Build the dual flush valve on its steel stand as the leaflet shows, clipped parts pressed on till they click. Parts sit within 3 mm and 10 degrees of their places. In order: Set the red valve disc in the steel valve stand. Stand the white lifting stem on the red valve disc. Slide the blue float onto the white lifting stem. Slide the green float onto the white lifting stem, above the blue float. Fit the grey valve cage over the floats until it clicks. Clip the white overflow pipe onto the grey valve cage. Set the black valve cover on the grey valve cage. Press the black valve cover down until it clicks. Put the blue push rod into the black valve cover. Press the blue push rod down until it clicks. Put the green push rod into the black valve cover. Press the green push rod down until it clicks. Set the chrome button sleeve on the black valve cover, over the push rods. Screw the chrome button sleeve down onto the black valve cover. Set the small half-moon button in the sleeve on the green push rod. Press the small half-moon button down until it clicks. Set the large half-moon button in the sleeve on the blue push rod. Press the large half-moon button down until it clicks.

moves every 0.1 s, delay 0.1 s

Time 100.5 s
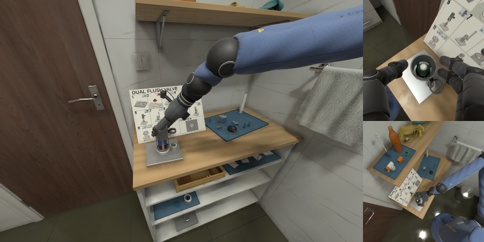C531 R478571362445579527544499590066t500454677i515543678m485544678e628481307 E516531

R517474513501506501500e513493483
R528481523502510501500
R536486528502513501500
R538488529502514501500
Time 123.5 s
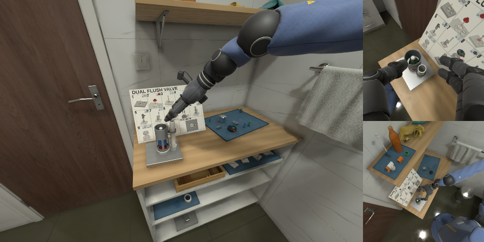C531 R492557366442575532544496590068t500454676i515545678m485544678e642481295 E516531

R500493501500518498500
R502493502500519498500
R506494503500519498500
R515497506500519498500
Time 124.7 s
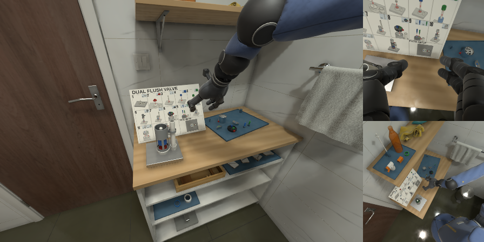C531 R529559382488579560596493529068t500454676i515545678m485545678e635466286 E516531

R543506519499519498500
R543506519499519498500e497499502
R543507519499519497500e493498504
R539508518499519497500e491499508
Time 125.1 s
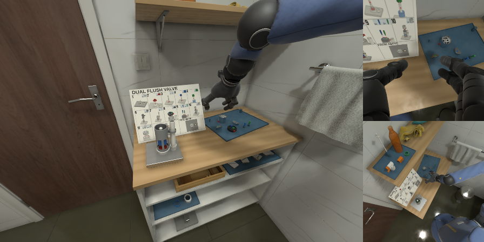C531 R549561390506580560600491502068t500454676i515545678m485545678e634466286 E516531

R535512517499519498500e489502514
R529518516499519498500e485503520
R523523515499519498500e474496520
R518526515499519498500e466491520
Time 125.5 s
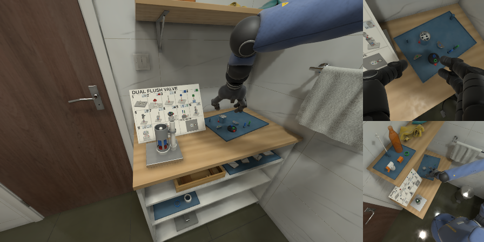C531 R563569397523581554596490474068t500454676i515545678m485545678e627465292 E516531

R517527514499519498500e468498524
R517528514499519499500e475509528
R518529514499518499500e472507527
R517527513499517499500e468502523
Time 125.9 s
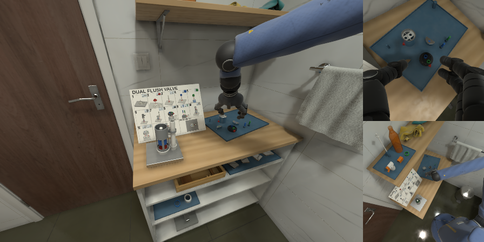C531 R572582403538582544585488449068t500454676i515545678m485545678e615466302 E516531

R514523512499516499500e473507523
R511519510499514500500e484513522
R509515508500510500500e491513518
R505508503500505500500
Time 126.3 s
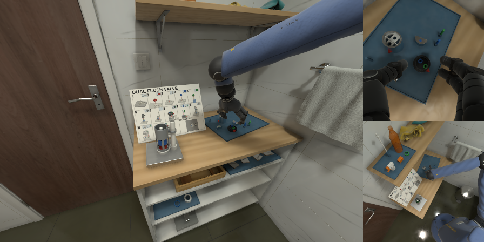C531 R578591407546582534573488433068t500454676i515545678m485545678e607469310 E516531

hold
hold
R498498499500500499500
R499499500
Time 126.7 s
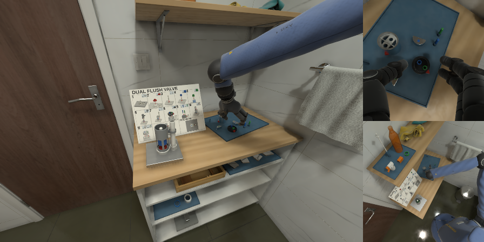C531 R578591407546582534572487432068t500454676i515545678m485545678e606469311 E516531

R499499500500500500500
R500499500499497502500
R500498499497493504500
R501498500496492504500
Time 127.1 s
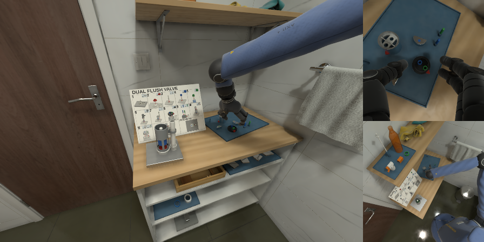C531 R579591407543584534575488436068t500454676i515545678m485545678e610470309 E516531

R501497500497493504500
R499498500498496502500
hold
hold
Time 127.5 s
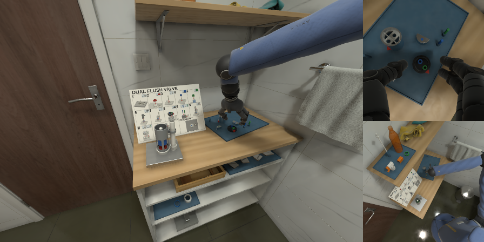C531 R579591408538586534580488441068t500454676i515545678m485545678e613470308 E516531

hold
hold
hold
R501508501
